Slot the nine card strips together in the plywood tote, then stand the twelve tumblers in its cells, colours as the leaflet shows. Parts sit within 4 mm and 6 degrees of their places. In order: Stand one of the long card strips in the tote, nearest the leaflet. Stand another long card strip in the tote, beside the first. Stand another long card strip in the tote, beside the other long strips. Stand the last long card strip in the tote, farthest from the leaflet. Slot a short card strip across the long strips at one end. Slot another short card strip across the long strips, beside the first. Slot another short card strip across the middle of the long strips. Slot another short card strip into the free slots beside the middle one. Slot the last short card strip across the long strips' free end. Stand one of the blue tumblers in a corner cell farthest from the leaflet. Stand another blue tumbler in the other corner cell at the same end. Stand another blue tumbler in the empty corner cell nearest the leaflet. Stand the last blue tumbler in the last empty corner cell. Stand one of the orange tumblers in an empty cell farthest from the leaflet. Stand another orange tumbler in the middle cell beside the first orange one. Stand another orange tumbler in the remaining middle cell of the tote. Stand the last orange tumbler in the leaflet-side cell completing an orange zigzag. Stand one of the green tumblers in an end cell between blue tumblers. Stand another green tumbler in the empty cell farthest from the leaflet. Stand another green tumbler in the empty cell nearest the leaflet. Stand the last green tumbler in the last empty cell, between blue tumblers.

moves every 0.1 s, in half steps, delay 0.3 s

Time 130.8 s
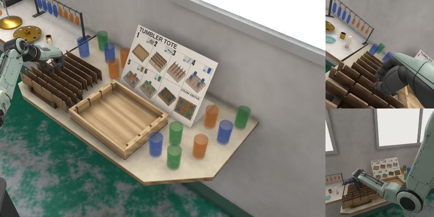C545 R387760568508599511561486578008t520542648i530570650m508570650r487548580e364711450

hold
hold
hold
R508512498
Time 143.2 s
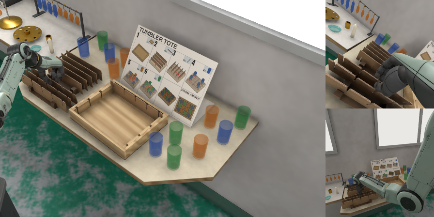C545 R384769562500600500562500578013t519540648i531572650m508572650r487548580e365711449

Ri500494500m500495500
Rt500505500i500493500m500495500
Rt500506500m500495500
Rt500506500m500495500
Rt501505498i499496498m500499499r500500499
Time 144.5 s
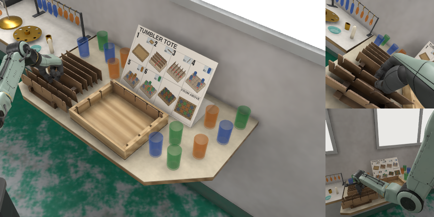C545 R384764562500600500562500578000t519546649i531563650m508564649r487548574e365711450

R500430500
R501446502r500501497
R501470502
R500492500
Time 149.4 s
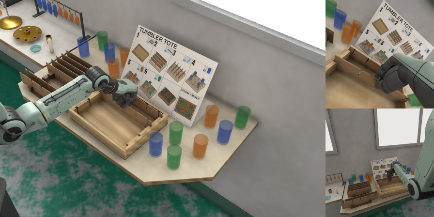C545 R468767524503600501572497570000t519546649i531562650m508565649r487552567e383711442

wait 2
Rt501507498i499497499m500498499
Rt499500500i500499500m500499500
Rt500499500i500501500m500501500
hold
R498502501t500499500i500501500m500501500
Ri500501500m500501500
Rt500495500i500505500m500505500r500500501
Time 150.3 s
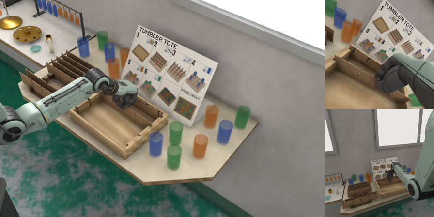C545 R468768524503600501572497570001t519545649i531564650m508566650r487552567e383711442

Rt501495500i500508500m500505500r500498505
Rt501497500r500499506
Rr500499506
Rr500499506
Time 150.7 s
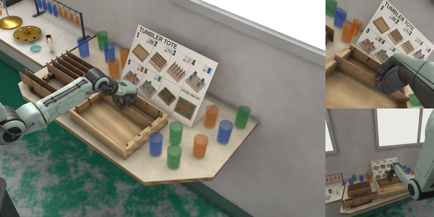C545 R467768524503600501572497570010t519541649i531569650m508570650r487551569e383711442

Ri499500500r500498505
R500484500r500498504
R496456501
R479440508
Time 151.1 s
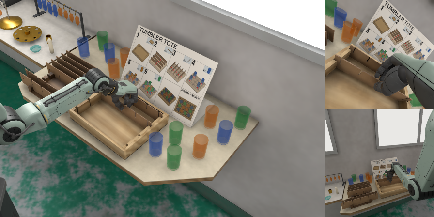C545 R467768524503600501572497570013t519540649i531572650m508572650r487549577e383711442

R451440518499498502500
R426454525499496502500
R413474531
R410488534498496501500
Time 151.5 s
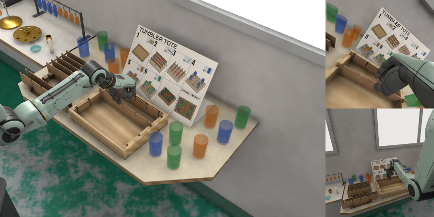C545 R462757526502600501571497570013t519540649i530572650m508572650r487548579e381711442

R408496534499496502500
R407500532501496502500
R409502532501496502500
R409500532501496502500
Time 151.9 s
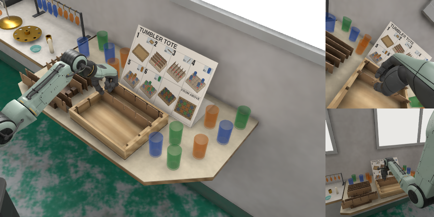C545 R442753534502600501570498572013t519540649i530572650m508572650r487548579e374712440

R407500532499496502500
R408500534499496502500
R410500534501496502500
R409502532501496502500
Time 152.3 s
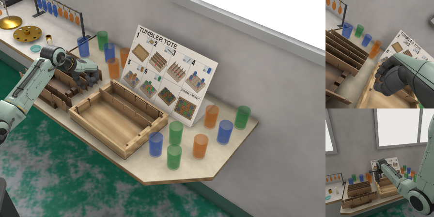C545 R422753541502600500568498574013t519540649i530572650m508572650r487548579e369713438

R409502532499496502500
R410502534499496502500
R410508534501496502500
R415518530501496502500
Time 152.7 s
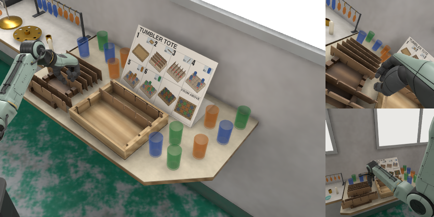C545 R401753548502600500566499575013t519540649i530572650m508572650r487548579e367713440

R428530524501496502500
R450536516
R475536507499498502500
R492526502
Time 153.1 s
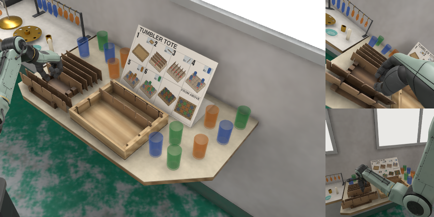C545 R383757555501600500564499577013t519540649i530572650m508572650r487548579e364712444

hold
hold
hold
R500500500
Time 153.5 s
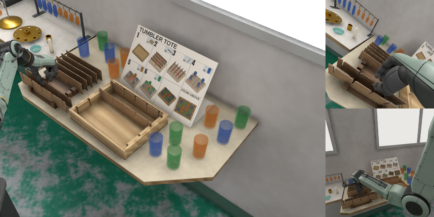C545 R379763556500600499563500578013t519540649i530572650m508572650r487548579e364712444

hold
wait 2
R500514500
R501526502
R502528499
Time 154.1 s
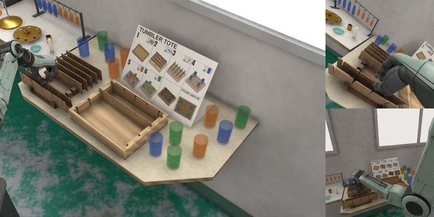C545 R379763556500600499563500578013t519540649i530572650m508572650r487548579e364712444

R502522499502498499500
R500514500
hold
hold
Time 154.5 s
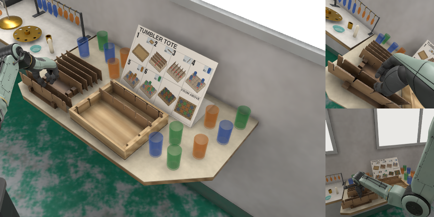C545 R380768556500600499563500578013t519540649i530572650m508572650r487548579e364712444

hold
Rt500503500i500497500m500498500
Rt500506500i500494500m500495500
Ri500494500m500495500
Rt500505500i500493500m500495500
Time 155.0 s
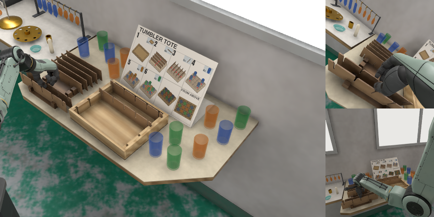C545 R380769556500600500562500578012t519541649i530571650m508571650r487548579e364712444

R499496498t500505500m500495500
R500486500t500502499i500498499m500499500
R500470500t501507497i499497498m500499498r500500499
R500448500t501511495i499495497m499497497r500500497
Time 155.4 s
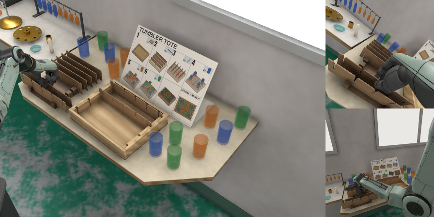C545 R380768556500600500562500578000t519545649i531565651m508565650r487548579e364712443

R500430500t501513495i499493497m499495497r500500496
R500420500r500500496
R500420500t502511497r500500497
R501430502i498494498r500500497
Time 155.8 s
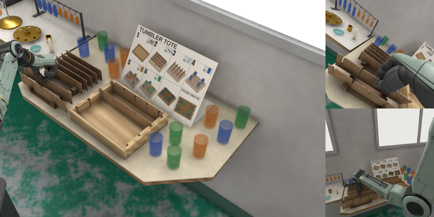C545 R380758556501600500562499578000t519547648i531564650m508566649r487548576e364712444

R501446502r500501497
R500472500
R500492500r500501497
hold
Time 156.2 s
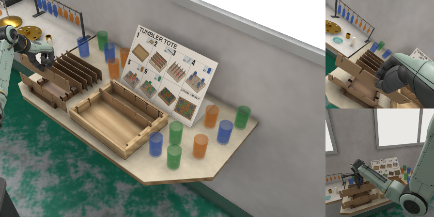C545 R380742556500600501562499578000t519548648i531564650m508566649r487548572e364711447

Rr500501497
R504500499
R527500484500502500500
R551500469r500502499
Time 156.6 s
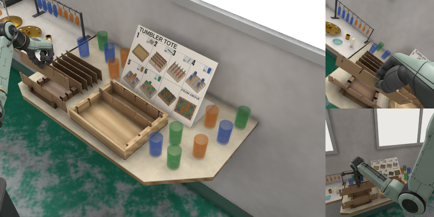C545 R380741556500600500562500578000t519548648i531564650m508566649r487550569e364711448

R572500459502502499500
R583500454501502498500
R583500449501502496500
R584500451501504496500
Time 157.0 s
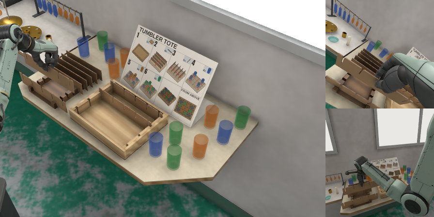C545 R390741550501600501563499578000t519548648i531564650m508566649r487552567e365712443

R584500451
R585500449499502498500
R586500451501502496500
R584500451501504496500
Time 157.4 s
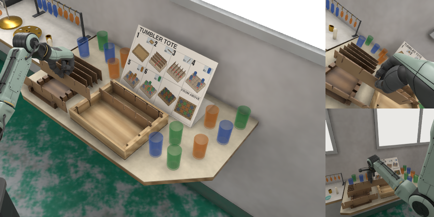C545 R406741541502600501564498576000t519548648i531564650m508566649r487552567e367713437

R583500449
R584500451501502496500
R584500451501502496500
R584500451501504496500
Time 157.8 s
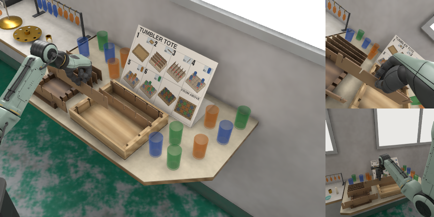C545 R428741528504600502566496575000t519548648i531564650m508566649r487552567e368714431

R584504451
R580512452499502496500
R559534467499502496500
R534554480
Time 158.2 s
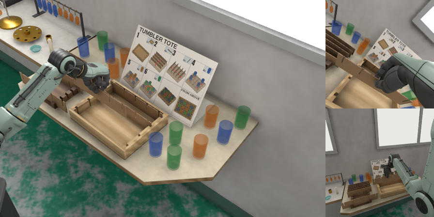C545 R447742517506600503567494574000t519548648i531564650m508566649r487552567e370714431

R512552490499502498500
R501538498
R498520501
hold
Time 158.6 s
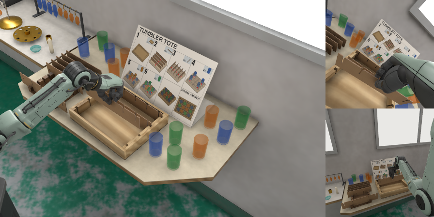C545 R456750511507600502567494574000t519548648i531564650m508566649r487552567e371714431

hold
hold
hold
R498512501
R496524501
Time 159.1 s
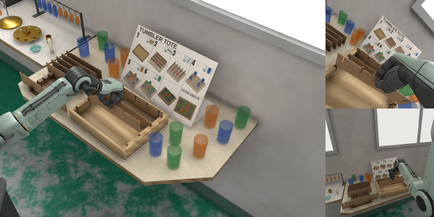C545 R456754511507600502568493573000t519548648i531564650m508566649r487552567e370714430

R497520503501500498500
R497508503
R498510501501500502500
R501516498503500503500
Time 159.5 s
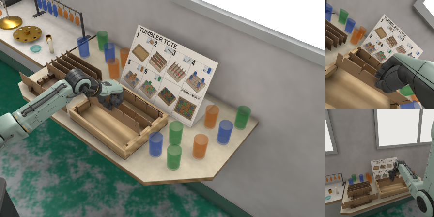C545 R455757512508600503568493573000t519548648i531564650m508566649r487552567e369714430

R501522498503500503500
R501528498503500503500
R502530499
R500528500
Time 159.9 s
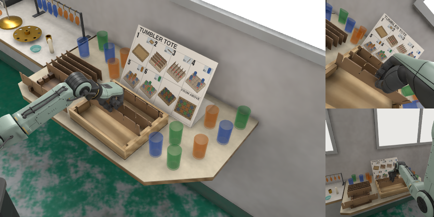C545 R456760511506600504568493573000t519548648i531564650m508566649r487552567e369714429

R499524498t501511496i498492497m500495498
R499520498
R500512500
hold
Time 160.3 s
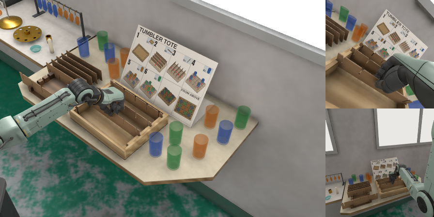C545 R456767511506600505568493573000t519548648i530564650m508565649r487552567e369714429

hold
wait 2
Rt501506498i499496499m500498499
Rt499500500i500499500m500499500
Rt500499500i500501500m500501500
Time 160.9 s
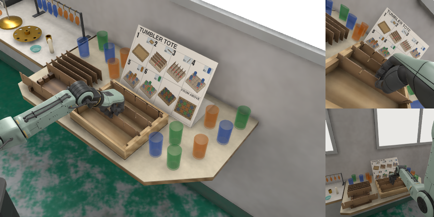C545 R456768511506600505568492573000t519546648i530565650m508566650r487552567e369714429

hold
Rt500499500i500501500m500501500
Ri500502500m500502500
Rt500495500i500505500m500505500r500500501
Ri500506500r500498505
Rt501497500r500498506
Rr500499506
R498482501r500499506
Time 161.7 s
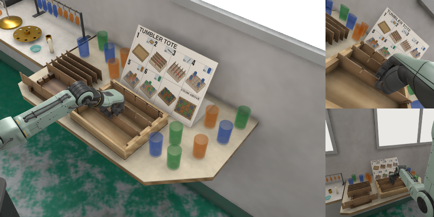C545 R456768511506600505568492573005t519544648i530568650m508569649r487552567e369714429

R494452502r500499506
R474436511r500499504
R445440526499498502500r500499502
R423458536
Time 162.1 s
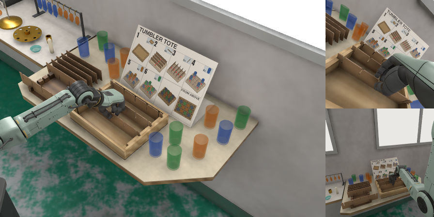C545 R456765511506600505568492573012t520541648i530572650m508572649r487549576e368714429

R412476543499498502500
R407490547497498503500
R405498546497498503500
R407500545499496502500
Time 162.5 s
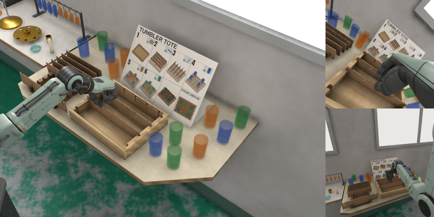C545 R442754518505600505567493574012t520541648i530572650m508572649r487548579e365714427

R407500545499496504500
R407500545
R405500546499496504500
R405500546
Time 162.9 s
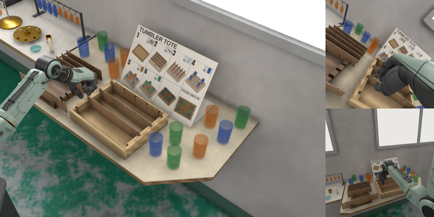C545 R421753528504600502566495575012t520541648i530572650m508572649r487548579e364714426

R407500545499498502500
R406504543499498502500
R407506545499496504500
R414516541499496504500
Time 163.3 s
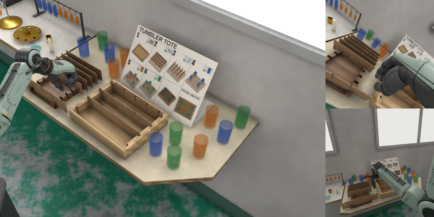C545 R400753538503600502565497576012t520541648i530572650m508572649r487548579e364714430

R425528536
R445536526499498502500
R471536514
R491528505
